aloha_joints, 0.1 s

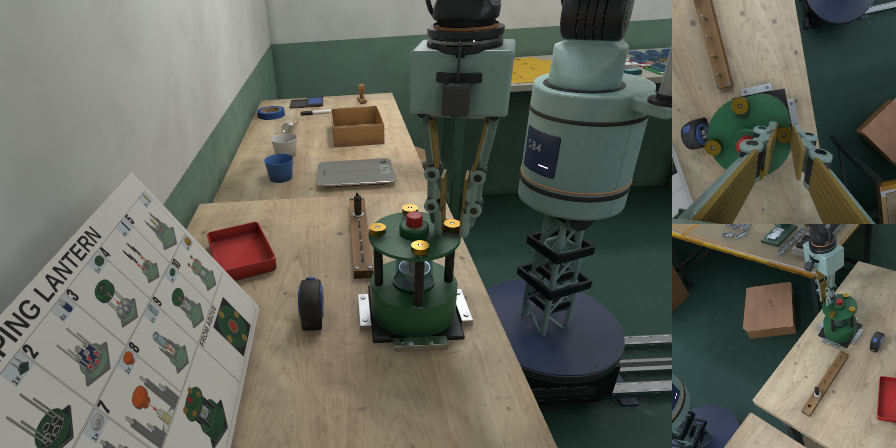R joints -35 41 95 0 44 163, 703 467 177, 0 0 -100, -78 62 0, 23. Torso joints 233. Base. Camera 1049 998 525, -26 -83 -49, -94 33 -6
[-0.606, 0.716, 1.656, 0.000, 0.771, 2.845, 0.13, 0.233, 0.000, 0.000, 0.000]

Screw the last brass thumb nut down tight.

[-0.606, 0.715, 1.654, 0.000, 0.774, 2.845, 0.21, 0.233, 0.000, 0.000, 0.000]
